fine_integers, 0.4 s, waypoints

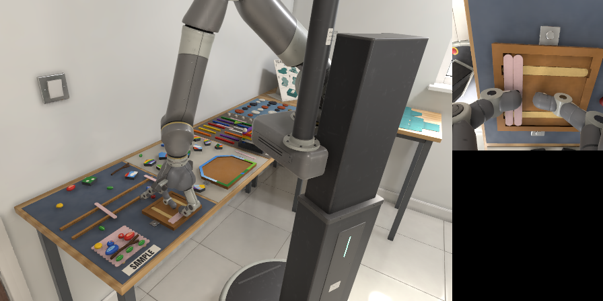R 166 412 820, 3 2 -100, 88 48 4, 13, tips 0 -20 158, 30 122 159, 0 17 160, -30 120 162. Base. Camera -552 644 1414, 78 -43 -45, -46 -88 4
16614,41228,81978,15911,26890,488,1327,0,-1962,15832,3035,12232,15916,0,1694,15982,-3034,11951,16156,0,0,0

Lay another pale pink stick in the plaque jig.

16670,41222,83019,15909,26884,490,1395,0,-1980,15754,3034,12541,15615,0,1635,15969,-3034,12270,15840,-1,0,1
